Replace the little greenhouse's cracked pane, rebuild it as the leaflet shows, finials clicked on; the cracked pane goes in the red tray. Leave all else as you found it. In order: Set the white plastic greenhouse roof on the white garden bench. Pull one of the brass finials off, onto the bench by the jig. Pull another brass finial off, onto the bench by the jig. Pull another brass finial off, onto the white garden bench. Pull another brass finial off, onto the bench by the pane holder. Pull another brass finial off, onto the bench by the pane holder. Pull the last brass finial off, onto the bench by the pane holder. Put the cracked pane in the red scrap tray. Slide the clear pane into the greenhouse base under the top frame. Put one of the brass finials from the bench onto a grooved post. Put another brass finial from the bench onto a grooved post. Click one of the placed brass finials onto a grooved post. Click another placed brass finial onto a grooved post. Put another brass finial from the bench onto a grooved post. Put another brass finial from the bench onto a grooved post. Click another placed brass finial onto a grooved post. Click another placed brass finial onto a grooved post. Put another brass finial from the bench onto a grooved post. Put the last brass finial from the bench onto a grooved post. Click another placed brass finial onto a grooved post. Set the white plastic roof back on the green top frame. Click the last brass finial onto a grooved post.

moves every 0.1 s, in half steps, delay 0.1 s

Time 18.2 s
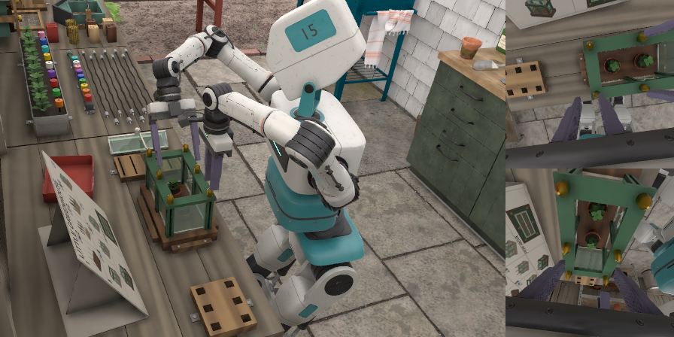C535 R474719554524581447592499540100e485667660 L497719536501600499460501592034e547644481

R511542474 L497548506e489508500
R503552491 L499536501501500501466e494504500
R500548500 L500520500
R500538503 L500510500
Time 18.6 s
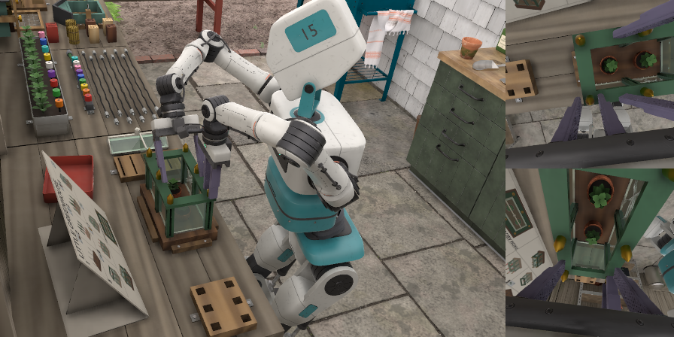C535 R477727547525579444592499540100e482671657 L497730539500600500460500592034e543646482

R500524503500500500500
hold
hold
hold
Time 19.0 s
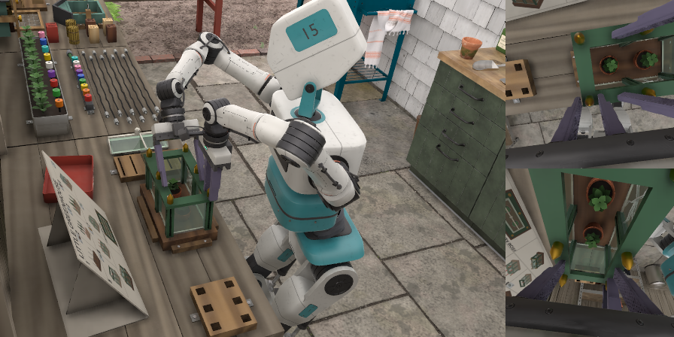C535 R477729547525578442592500540100e482673658 L497731539500600500460500592034e543646482

hold
R499524501
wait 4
L497500497
hold
hold
L497484497
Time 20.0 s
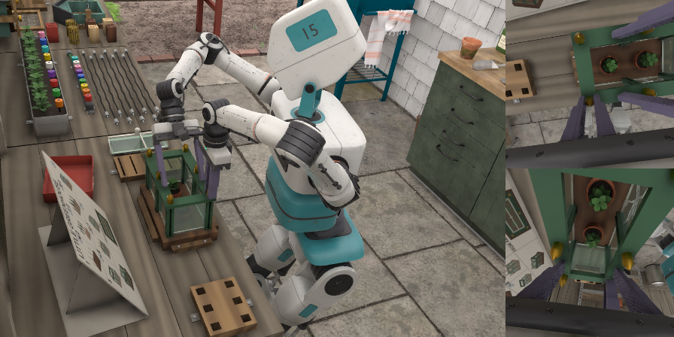C535 R477729547525578442592500540100e482673658 L497731539500600500460500592017e543646482

L496466496
L501452490
L507452482
L514472457e536498471
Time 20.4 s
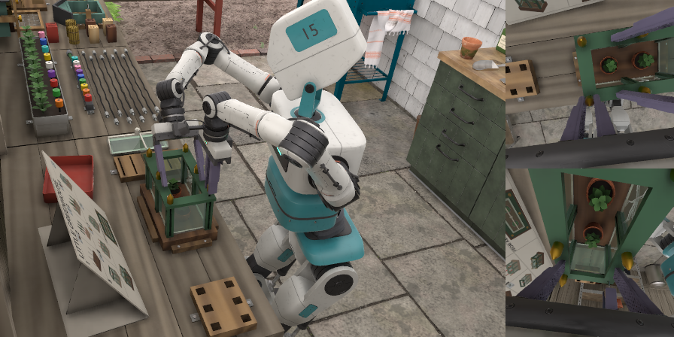C535 R477729547525578442592500540100e482673658 L497724538500600500460500592017e545645481

L523498433e546510453
L531520419
L533540415e540554422
L529564427
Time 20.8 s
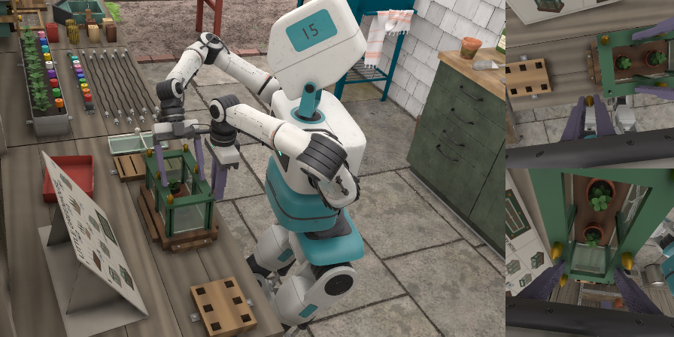C535 R477729547525578442592500540100e482673658 L503722525500600500460499592017e555648471

L519582446
L509594470
L503602486
L500606494e469548483
